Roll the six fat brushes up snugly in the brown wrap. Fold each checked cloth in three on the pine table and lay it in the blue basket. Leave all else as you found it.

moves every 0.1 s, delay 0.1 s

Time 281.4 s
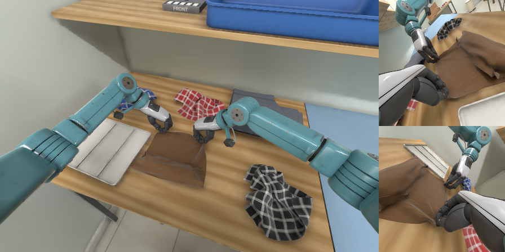C549 R518633348500600500413500550000t515546621i521554624m504556624e587578284 L477633361500600500400500508000t514453621i522449623m504446624e428583301 E509549

hold
Rt502509496i499493497m500497498 Lt504491496i499506497m500504498
Rt501498500i500500499m500502500 Lt503502500i500498500m500497500
Rt500486502i500509501m500508501 Lt502515503i499489502m500490501
Rt500481503i500511501m500510501 Lt501519503i499486502m500489501
Lt501519502i499487501m500491500
Ri500505501 Lt500509501i500494500m500496500
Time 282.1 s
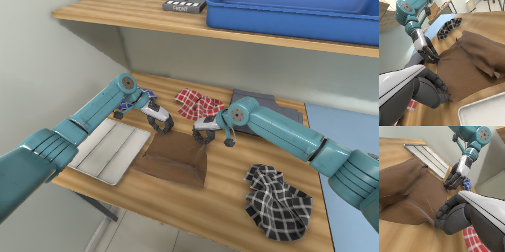C549 R518633348500600500413500550016t515532624i521563625m504564625e587578284 L477633361500600500400500508016t515468624i521437625m504436625e428583301 E509549

Lt500503500i500498500
Rt500499500 Lt500499500
Lt500499500
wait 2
R501496500499501500500t500494500i500505500m500506500 L500495500500499500500t500506500i500494500m500494500
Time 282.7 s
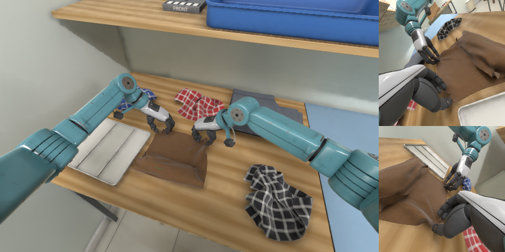C549 R518633348500600500413500550024t515527624i521566626m504566625e587578284 L477633361500600500400500508025t515473624i521433625m504434625e428583301 E509549

R502490500499502500500t500489500i500511500m500511500 L500490501500498500500t500511500i500490500m500489500
R502484500500504500500 L499484501500496500500
R502482500500505500500 L498481501499495499500
R499486499499508501500e507493501 L499486498498492499500t500502500
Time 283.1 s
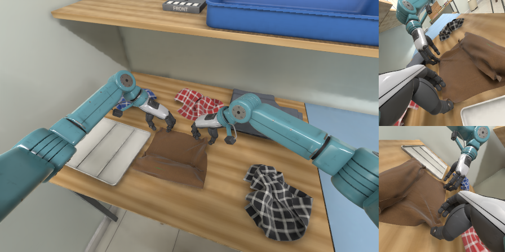C549 R519628348500600500416500554043t515518624i521576626m504576625e589576285 L477628361500600500400500504044t515482624i521424625m504424625e425582301 E509549

R497492497499511502500 L500493496498489499500
R495497496499513502500 L501498495498487499500
R495500495499513502500 L501499494498487499500
R495500496499513502500 L500500494498487499500
